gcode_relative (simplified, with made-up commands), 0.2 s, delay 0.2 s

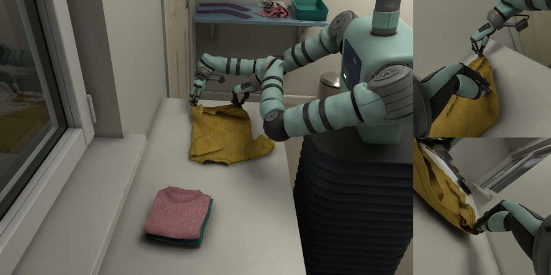R 598 -213 844, 21 53 -82, 14 81 56, 0, tips 11 40 104, 18 37 104, 2 40 106. L 421 -178 867, 4 -17 -99, -100 -2 -3, 0, tips 14 -38 103, 20 -43 105, 4 -41 103. Base. Camera 451 1002 1542, 7 -81 -58, -100 -9 1

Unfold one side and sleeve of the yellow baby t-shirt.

T1 G91 G1 X2.2 Y-1.6 Z-0.3 A0.0 B0.0 C0.0 S0.1
T2 G91 G1 X-6.4 Y-8.0 Z-2.3 A-1.9 B-0.8 C0.4 S0.0
